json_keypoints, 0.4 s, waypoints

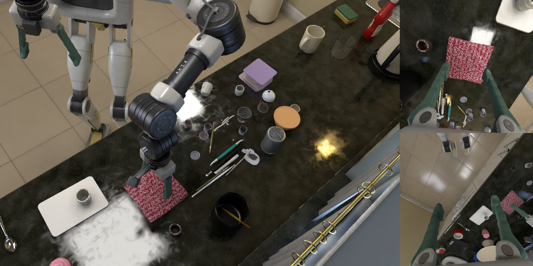R 430 43 330, 0 0 -100, 0 100 0, 124. L 652 363 88, 2 -1 -100, -68 -73 -1, 88. Camera 1054 414 1065, -52 6 -85, -8 99 12
{"right": {"points": [429.6, 42.6, 450.3, 429.4, -29.3, 330.2, 429.9, 114.7, 330.4]}, "left": {"points": [649.7, 363.9, 207.6, 615.5, 323.7, 87.1, 688.8, 403.0, 88.2]}}

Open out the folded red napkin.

{"right": {"points": [429.9, 42.9, 452.8, 430.1, -28.9, 332.6, 430.6, 115.1, 332.9]}, "left": {"points": [648.1, 361.6, 209.7, 609.1, 321.9, 89.7, 687.4, 400.6, 89.6]}}
